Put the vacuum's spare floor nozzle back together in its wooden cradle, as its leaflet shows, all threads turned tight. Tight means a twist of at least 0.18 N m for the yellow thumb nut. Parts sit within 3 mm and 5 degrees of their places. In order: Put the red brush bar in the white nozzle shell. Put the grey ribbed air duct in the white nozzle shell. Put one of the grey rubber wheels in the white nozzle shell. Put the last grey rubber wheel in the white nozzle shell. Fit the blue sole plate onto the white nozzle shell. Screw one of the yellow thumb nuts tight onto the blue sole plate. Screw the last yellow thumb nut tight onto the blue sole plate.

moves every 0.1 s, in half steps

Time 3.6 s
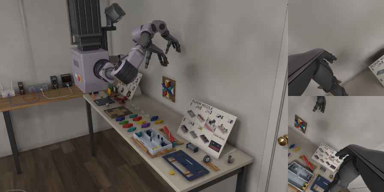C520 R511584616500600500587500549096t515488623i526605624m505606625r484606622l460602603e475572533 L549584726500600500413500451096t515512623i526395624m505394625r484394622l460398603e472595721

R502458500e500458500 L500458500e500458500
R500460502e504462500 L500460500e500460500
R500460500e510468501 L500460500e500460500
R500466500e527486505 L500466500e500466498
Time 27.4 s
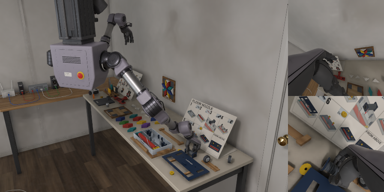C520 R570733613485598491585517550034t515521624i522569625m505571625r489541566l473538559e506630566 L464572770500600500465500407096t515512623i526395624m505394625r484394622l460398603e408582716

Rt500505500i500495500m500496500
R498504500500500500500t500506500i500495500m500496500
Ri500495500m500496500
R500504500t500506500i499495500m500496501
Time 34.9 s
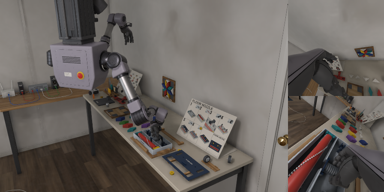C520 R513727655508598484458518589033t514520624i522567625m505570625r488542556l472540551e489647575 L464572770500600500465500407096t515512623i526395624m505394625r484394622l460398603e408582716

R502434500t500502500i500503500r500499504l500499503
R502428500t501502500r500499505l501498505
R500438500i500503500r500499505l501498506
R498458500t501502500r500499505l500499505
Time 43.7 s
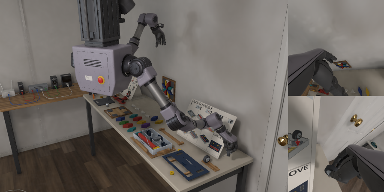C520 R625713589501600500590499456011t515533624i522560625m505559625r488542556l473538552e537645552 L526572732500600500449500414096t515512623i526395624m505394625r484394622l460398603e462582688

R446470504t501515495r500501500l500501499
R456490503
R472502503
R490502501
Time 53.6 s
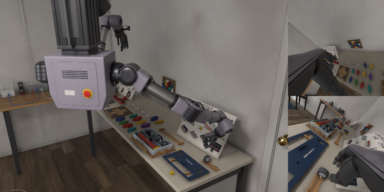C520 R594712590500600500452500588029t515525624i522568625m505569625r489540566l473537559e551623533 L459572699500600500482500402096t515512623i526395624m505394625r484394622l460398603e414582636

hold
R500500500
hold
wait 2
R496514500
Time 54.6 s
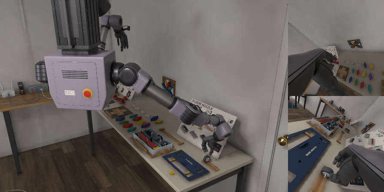C520 R592720590500600500453500588027t515526624i522568625m505568625r489540566l473537559e548628536 L459572699500600500482500402096t515512623i526395624m505394625r484394622l460398603e414582636

R496536500
R500524500
R500516500
R500508498
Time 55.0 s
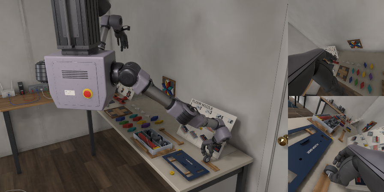C520 R592725590500600500454500589027t515526624i522568625m505568625r489540566l473537559e546631544 L459572699500600500482500402096t515512623i526395624m505394625r484394622l460398603e414582636

hold
hold
Rt500501500i500499500m500498500
Rt500505500i500496500m500495500
hold
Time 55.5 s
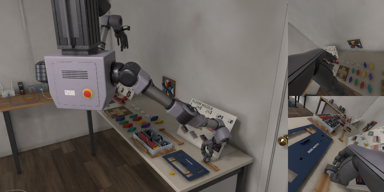C520 R592726590500600500454500589024t515527624i522567625m505566625r489540566l473537559e546631544 L459572699500600500481500402096t515512623i526395624m505394625r484394622l460398603e414582636

Rt500504500i500496500m500495500
Rt500504500i500496500m500495500
Rt500504500i500496500m500495500
Rt500504500i500496500m500495500
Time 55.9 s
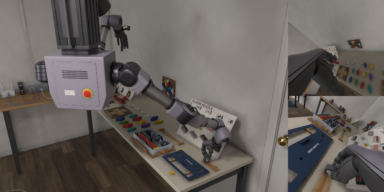C520 R592726590500600500454500589014t515532625i522562625m505560626r489540566l473537559e546631544 L459572699500600500482500402096t515512623i526395624m505394625r484394622l460398603e414582636

Rt500499500i500496500m500500499
Ri500495500
Rt500506498i500499499m500497498
Rt501514496i500497499m500493498r500500498l500501498
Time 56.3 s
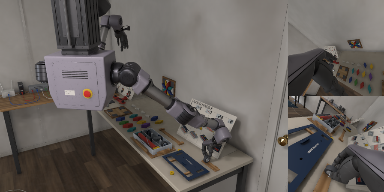C520 R592726590500600500454500589014t515531625i522559625m505560625r489540566l473537559e546631544 L459572699500600500482500402096t515512623i526395624m505394625r484394622l460398603e414582636

Rt502520494i500495498m500491497r500500497l500500497
Ri499493498m500491497
Ri499492497r500500497l500500498
Rm500490496r500500497l500500498
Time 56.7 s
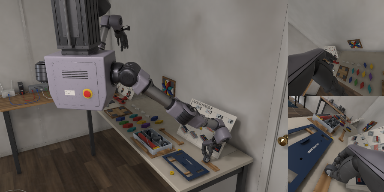C520 R592726590500600500454500589011t515534624i522560625m505559625r489540562l473538556e546631544 L459572699500600500482500402096t515512623i526395624m505394625r484394622l460398603e414582636

Rl500500498
Rr500500497l500500498
R500498500
R500482502r500501497l500501498
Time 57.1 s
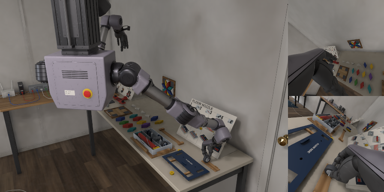C520 R592726590500600500454500589011t515534624i522560625m505559625r489540559l473538554e546631544 L459572699500600500482500402096t515512623i526395624m505394625r484394622l460398603e414582636

R495464509
R473450529498500498500
R445448554494500499500r500501499l500501498
R429456570494500497500
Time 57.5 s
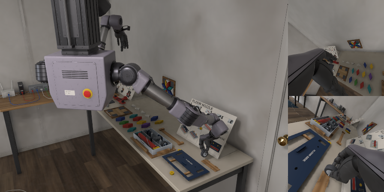C520 R586717595501600497454503589011t515534624i522560625m505559625r488541557l473539552e548627530 L459572699500600500481500402096t515512623i526395624m505394625r484394622l460398603e414582636

R424464576494498497500
R422474579494498497500
R424480578494500497500
R422484581494500497500
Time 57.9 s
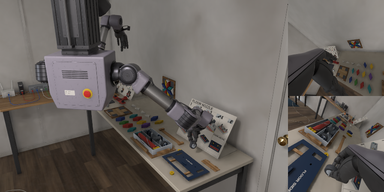C520 R571711611504600492453509588011t515534624i522560625m505559625r488542556l472539551e544631529 L459572699500600500482500402096t515512623i526395624m505394625r484394622l460398603e414582636

R424486578494500497500
R424490580493500495500
R426492578491498495500
R422494581492498497500
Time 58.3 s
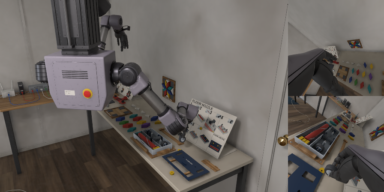C520 R554708627507599487453515587011t515534624i522560625m505559625r488542556l472539551e532645541 L459572699500600500481500402096t515512623i526395624m505394625r484394622l460398603e414582636

R422494579492500497500
R424496576491500495500
R422498581493500495500
R424500578493498495500
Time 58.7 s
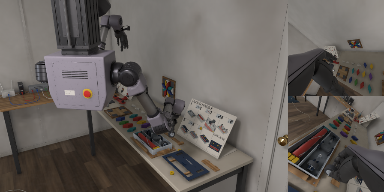C520 R540707641510598482453521586011t515534624i522560625m505559625r488542556l472539551e515653559 L459572699500600500482500402096t515512623i526395624m505394625r484394622l460398603e414582636

R422502579491498495500
R422504581491498495500t501516495m500490495r500501499l500501500
R422506581493500495500
R424508576493500495500
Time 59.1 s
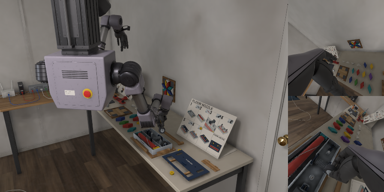C520 R522708659514596476454528584011t515533624i522560625m505559625r488543556l472540551e498653578 L459572699500600500482500402096t515512623i526395624m505394625r484394622l460398603e414582636

R426510576494500497500
R426512578494498497500
R427514574493498495500
R440516559
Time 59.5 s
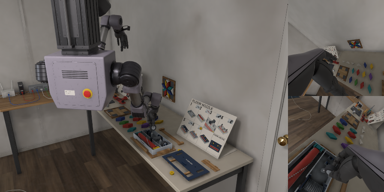C520 R508710673516594471454533582011t515533624i522560625m505558625r488543555l472540551e486644596 L459572699500600500482500402096t515512623i526395624m505394625r484394622l460398603e414582636

R456516545498500498500
R478512522
R489504511
hold
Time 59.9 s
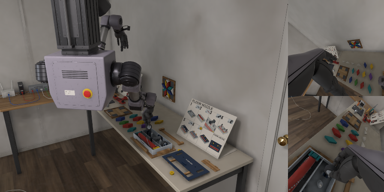C520 R500713681517594470454535582011t515533624i522560625m505558625r488543555l472540551e483638603 L459572699500600500481500402096t515512623i526395624m505394625r484394622l460398603e414582636

hold
hold
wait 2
R500504500
R500510500502498500500
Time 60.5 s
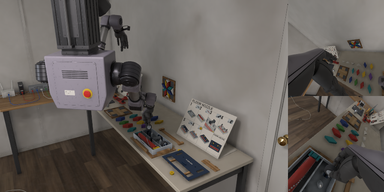C520 R500713681517594470454535582011t515533624i522560625m505558625r488543555l472540551e483638603 L459572699500600500482500402096t515512623i526395624m505394625r484394622l460398603e414582636

R500512500
R500514498
R500508500504500502500
R500504500509500505500
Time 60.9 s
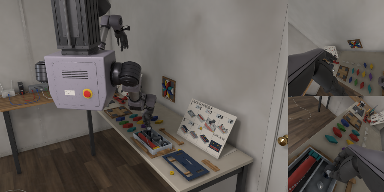C520 R500716681517594472453533582011t515533624i522560625m505558625r488543555l472540551e483638603 L459572699500600500482500402096t515512623i526395624m505394625r484394622l460398603e414582636

R503506494519500510500
R509510487528500515500
R512516479532500519500
R510516481532500519500
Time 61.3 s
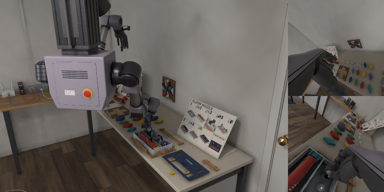C520 R501718679508599488451514586011t515533624i522560625m505559625r488543555l472540551e486647592 L459572699500600500481500402096t515512623i526395624m505394625r484394622l460398603e414582636

R507520487526500513500
R505520493515500508500
R502516498
R502510498
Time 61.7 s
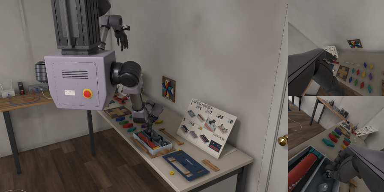C520 R501721678501600501450500587011t515533625i522559625m505558625r488543555l472540551e489651585 L459572699500600500482500402096t515512623i526395624m505394625r484394622l460398603e414582636

R500508498500500500500i500495498m500489495
hold
hold
R500494500
